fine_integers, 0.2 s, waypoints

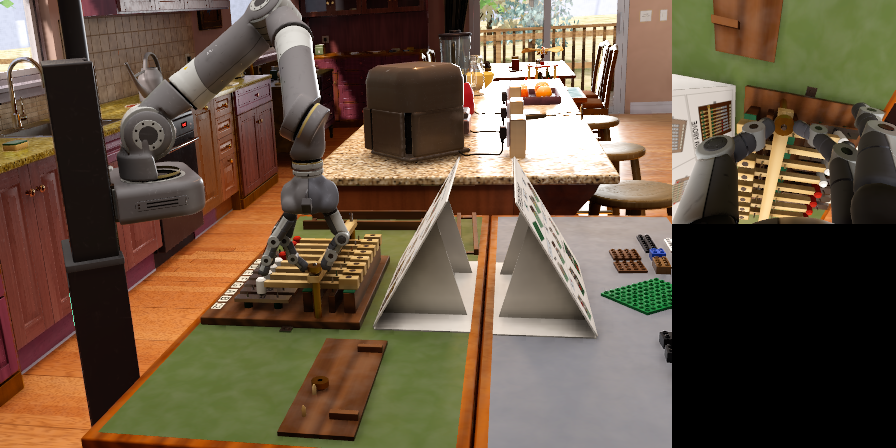R 302 -411 140, 0 0 -100, -90 44 0, 23, tips 0 -24 176, 30 97 176, 0 22 178, -30 96 176. Base. Camera -163 -1785 627, 34 90 -27, 93 -37 -6
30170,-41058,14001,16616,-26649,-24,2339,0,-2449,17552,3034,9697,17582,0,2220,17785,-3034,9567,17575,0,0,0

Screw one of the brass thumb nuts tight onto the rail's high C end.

30171,-41076,13988,10008,-29778,-17,891,0,-1275,17150,3034,9731,17571,0,285,17067,-3034,9547,17586,1,-1,2
